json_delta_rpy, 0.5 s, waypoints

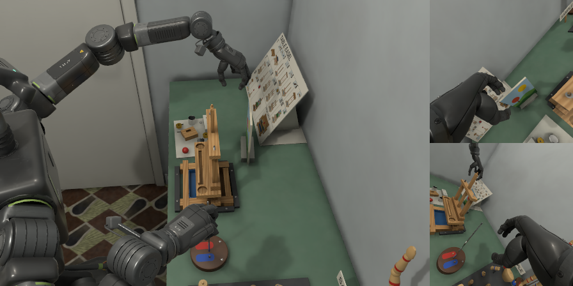R 373 -313 310, 38 18 -91, 82 38 42, 46, tips 15 16 124, 24 77 125, 6 77 125, -10 40 66, -21 39 59. L 684 160 311, 1 1 -100, -82 58 -1, 41, tips 15 -19 124, 24 -75 125, 6 -75 126, -10 -40 67, -22 -39 60. Base. Camera 228 -727 1021, 28 65 -71, 91 -40 0

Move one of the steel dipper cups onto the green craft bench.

{"right": {"position": {"x": -0.8, "y": 0.3, "z": 0.4}, "thumb": {"thumb_x": 0.1, "thumb_y": 0.0, "thumb_z": 0.0}, "index": {"index_x": 0.0, "index_y": 0.1, "index_z": 0.0}, "middle": {"middle_x": 0.0, "middle_y": 0.1, "middle_z": 0.0}, "ring": {"ring_x": 0.0, "ring_y": 0.0, "ring_z": 0.1}, "little": {"little_x": 0.2, "little_y": 0.1, "little_z": 0.0}}, "left": {"position": {"x": -50.8, "y": 117.0, "z": -133.9}, "rotation": {"roll": 0.0, "pitch": 0.4, "yaw": -15.3}, "thumb": {"thumb_x": 0.1, "thumb_y": 0.4, "thumb_z": 0.0}, "index": {"index_x": 0.0, "index_y": -0.5, "index_z": -0.5}, "middle": {"middle_x": 0.0, "middle_y": 0.6, "middle_z": -0.3}, "ring": {"ring_x": -0.1, "ring_y": 0.0, "ring_z": 0.0}, "little": {"little_x": 0.3, "little_y": -0.1, "little_z": 0.2}}}
